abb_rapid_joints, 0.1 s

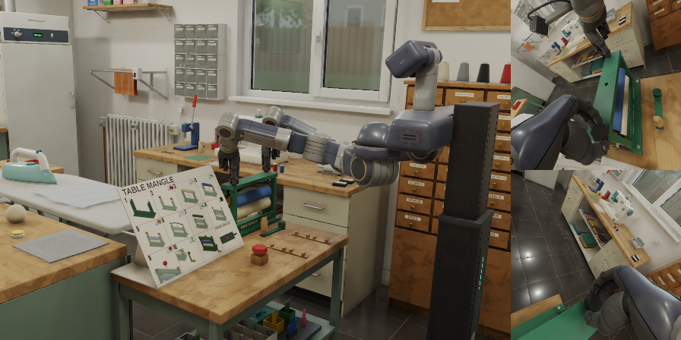R joints -2 79 -39 46 3 -106 71, 676 -145 212, 0 0 -100, 59 -81 0, 29, tips 14 24 124, 24 69 125, 6 69 126, -10 43 56, -22 41 51. L joints -28 90 76 57 -46 -95 -76, 642 107 212, -1 -1 -100, -59 81 0, 29, tips 18 -23 124, 24 -68 125, 6 -67 125, -10 -42 56, -22 -42 51. Torso joints 557. Base. Camera -436 1483 644, 57 -79 -22, -81 -59 3
T_ROB_R: MoveAbsJ [-1.9,78.6,-38.9,46.1,3.4,-106.4,71.3], vmax, fine, tool0;
T_ROB_R: g_MoveTo 29.4;
T_ROB_R: Set_thumb [14.3,24.2,124.4];
T_ROB_R: Set_index [23.9,68.8,125.1];
T_ROB_R: Set_middle [6.1,68.5,125.8];
T_ROB_R: Set_ring [-9.6,42.7,56.0];
T_ROB_R: Set_little [-21.8,41.4,51.1];
T_ROB_L: MoveAbsJ [-28.1,90.4,75.9,57.4,-45.5,-95.3,-76.4], vmax, fine, tool0;
T_ROB_L: g_MoveTo 29.3;
T_ROB_L: Set_thumb [17.6,-23.4,124.4];
T_ROB_L: Set_index [24.2,-68.2,125.4];
T_ROB_L: Set_middle [6.4,-67.2,125.1];
T_ROB_L: Set_ring [-10.0,-41.9,55.9];
T_ROB_L: Set_little [-22.0,-42.1,50.7];
Set_torso [557.2];
Set_base [0.0,0.0,0.0];

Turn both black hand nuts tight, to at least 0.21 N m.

T_ROB_R: MoveAbsJ [5.5,75.2,-40.1,58.1,12.0,-100.3,53.8], vmax, fine, tool0;
T_ROB_R: g_MoveTo 38.5;
T_ROB_R: Set_thumb [14.3,18.2,123.4];
T_ROB_R: Set_index [23.9,73.8,125.1];
T_ROB_R: Set_middle [6.1,74.5,124.8];
T_ROB_R: Set_ring [-9.6,40.7,59.0];
T_ROB_R: Set_little [-20.8,39.4,53.1];
T_ROB_L: MoveAbsJ [-36.1,89.7,74.4,67.4,-51.1,-86.5,-59.8], vmax, fine, tool0;
T_ROB_L: g_MoveTo 37.9;
T_ROB_L: Set_thumb [16.6,-18.4,124.4];
T_ROB_L: Set_index [24.2,-74.2,125.4];
T_ROB_L: Set_middle [6.4,-73.2,125.1];
T_ROB_L: Set_ring [-10.0,-40.9,59.9];
T_ROB_L: Set_little [-22.1,-41.1,51.7];
Set_torso [551.7];
Set_base [-0.1,0.0,0.0];
